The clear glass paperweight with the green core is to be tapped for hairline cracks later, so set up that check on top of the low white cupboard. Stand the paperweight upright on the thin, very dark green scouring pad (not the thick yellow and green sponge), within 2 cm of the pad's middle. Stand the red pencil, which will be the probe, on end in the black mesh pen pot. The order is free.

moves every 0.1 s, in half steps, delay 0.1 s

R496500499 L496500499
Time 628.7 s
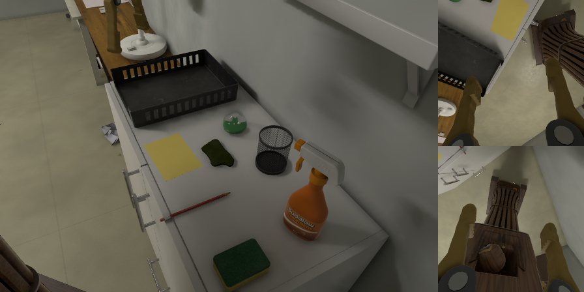C543 R437552297500600500470500405100e391505237 L453574406499600500470499405100e404487356

L509512505500496497500
L527536512502492491500
L551564519502486486500
L570584525501480480500
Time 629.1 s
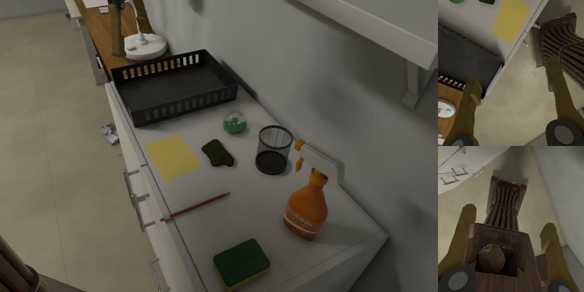C543 R437552297500600500470500405100e391505237 L455577407501600500472500404100e406488356

L582596529501476477500e599552541
L588602532501474477500
L591602531501474477500
L594600534501474477500
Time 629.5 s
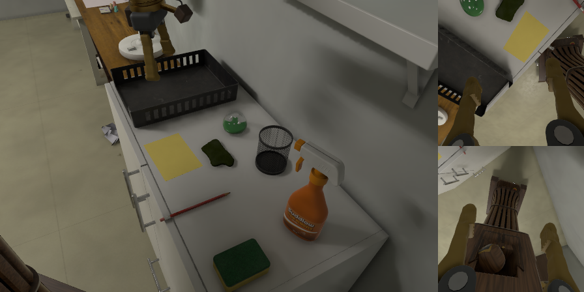C543 R437552297500600500470500405100e391505237 L469593411512599501485503401100e417493364

L596598535501474477500
L597596537499472479500
L600594536498472480500
L601590538498472480500e589614530
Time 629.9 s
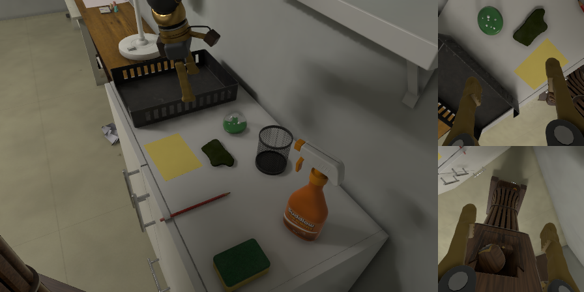C543 R437552297500600500470500405100e391505237 L485609417522597503500503400100e429502374

L599588538498474483500e585622524
L594586537498474483500e576626519
L581580531499478486500e564620517
L562572523497482487500e552608512
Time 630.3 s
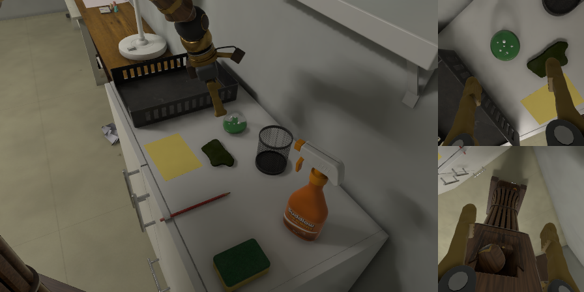C543 R437553297500600500470500405100e391505237 L502623422529595506515502401100e441517380

L538552516
L518528507499494494500
L505510504
hold
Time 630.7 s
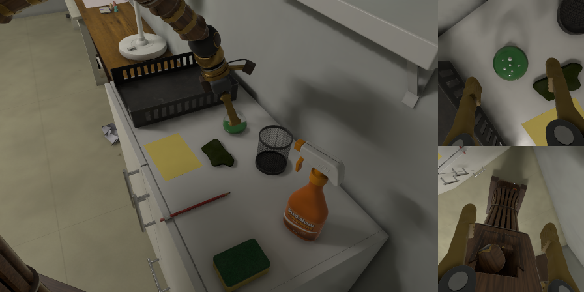C543 R437552297500600500470500405100e391505237 L509632425532594507521500402100e446527384

L496498502
hold
hold
hold
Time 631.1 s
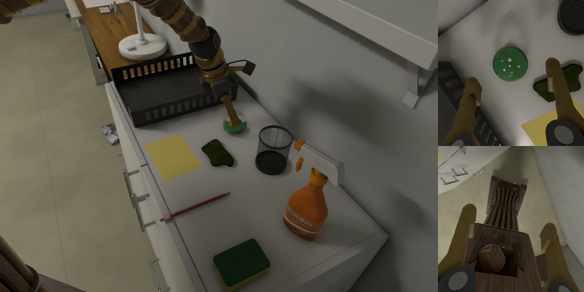C543 R437552297500600500470500405100e391505237 L509632425533594507522500402100e446528384

L495496503
L493494502
hold
hold
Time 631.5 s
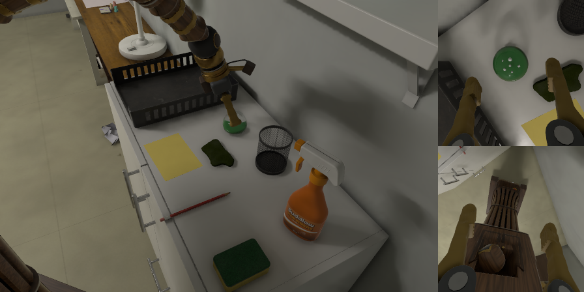C543 R437552297500600500470500405100e391505237 L509632425533594507522500402100e446527384

hold
L497502503
L505520507
L512542510500500497500
